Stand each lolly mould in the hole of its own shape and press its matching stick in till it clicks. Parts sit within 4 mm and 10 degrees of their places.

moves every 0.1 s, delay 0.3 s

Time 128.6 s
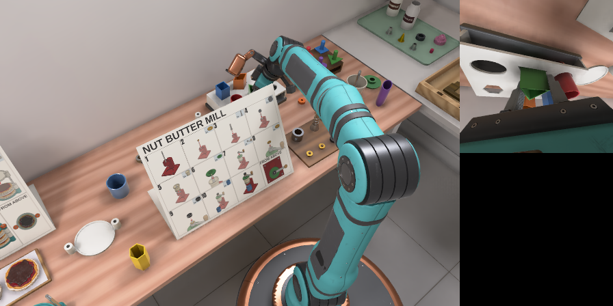C552 R520730491460590517463501407044

hold
R500497499
R500491499
R500482499
R500471498
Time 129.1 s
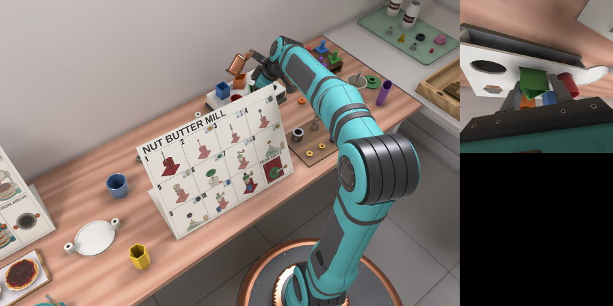C552 R520730491460590516463500407055

R499463496
R494457487
R487453476500500500497
R481451465
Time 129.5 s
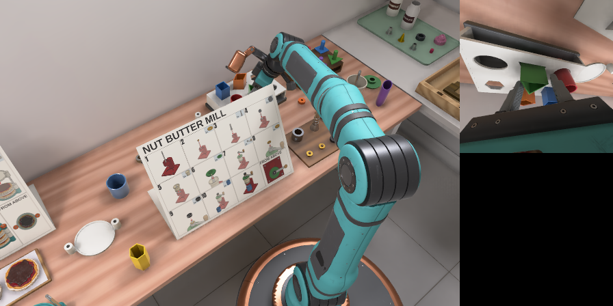C552 R520726491460590516463500407055

R478450458
R476451455
R475452453
R474453451500499500500
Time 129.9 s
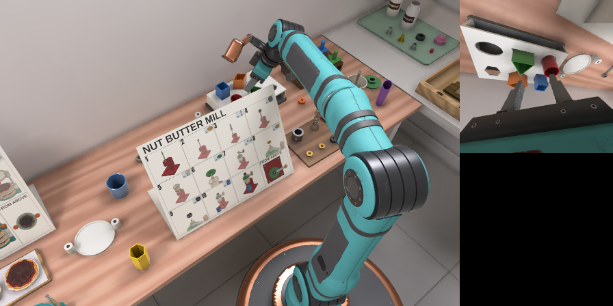C552 R517711485460590516463500407052

R474455450
R474458449
R473461447
R472465446499499501500
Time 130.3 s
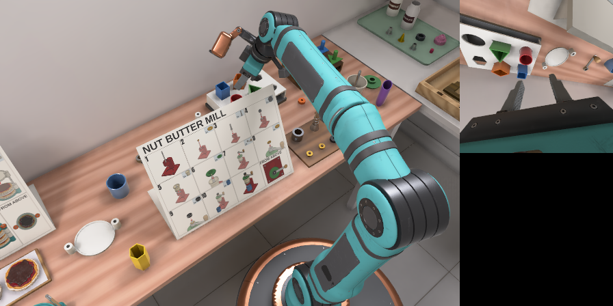C552 R509695469461590517463501407052

R471468443
R471474442
R470479440500499500500
R470486438
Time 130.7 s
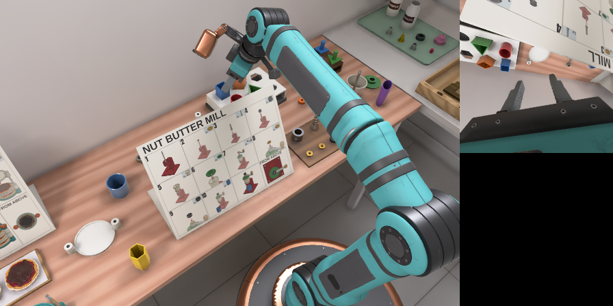C552 R500682452461591516463501407052

R469492437500498500500
R469501437
R470508438
R471516439
